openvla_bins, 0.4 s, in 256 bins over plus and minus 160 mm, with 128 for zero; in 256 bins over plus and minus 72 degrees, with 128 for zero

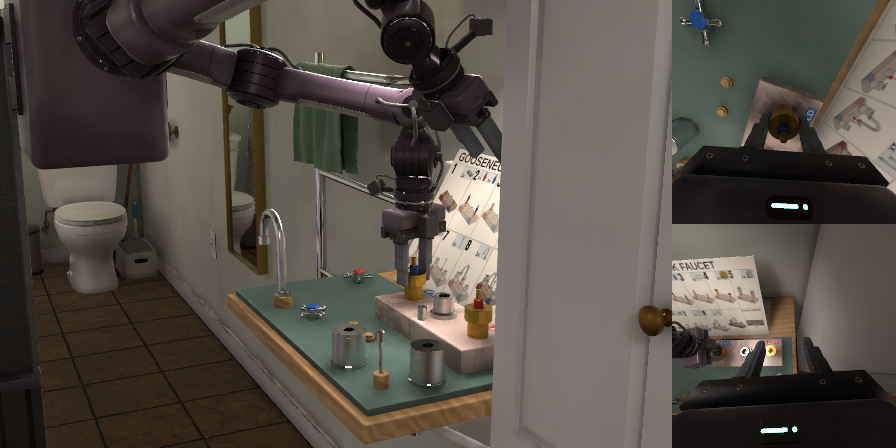R 208 -100 1153, 57 68 46, 46 21 -86, 53. L 134 89 1461, 1 97 23, 77 -15 62, 41. Base. Camera 522, -1 -97 -23

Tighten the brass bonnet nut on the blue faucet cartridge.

128 128 128 128 128 128 123 129 128 128 129 210 148 70 128 128 128
